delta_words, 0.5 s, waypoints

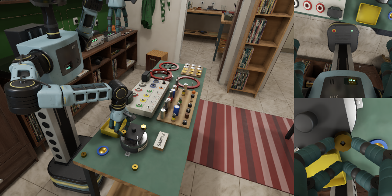R -110 576 584, 0 100 0, -57 0 -82, 18, tips 19 -17 130, 19 17 130, -19 5 127, -19 -6 127. L -129 170 852, 0 100 0, -19 0 -98, 112, tips 19 66 131, 19 -66 131, -19 -66 131, -19 66 131. Base. Camera 680, 2 56 83, 100 -3 0

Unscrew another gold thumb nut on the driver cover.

R right 2 near 25 ccw 78 close 15t500511496i500484494m500495498r500505498 L right 0 tipaway 0 B500500500
